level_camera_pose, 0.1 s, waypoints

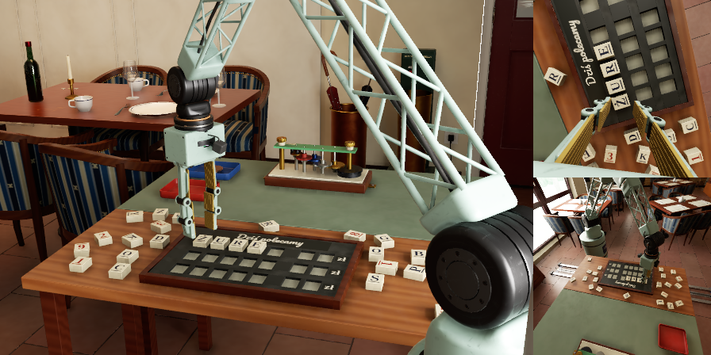R -174 618 1454, 0 100 0, -68 0 -73, 56. Base. Camera 690, -1 33 94, 100 2 0
R457655614500600500432500427056 B500500500

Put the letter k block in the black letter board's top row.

R432655620500600500400500509056 B501500500
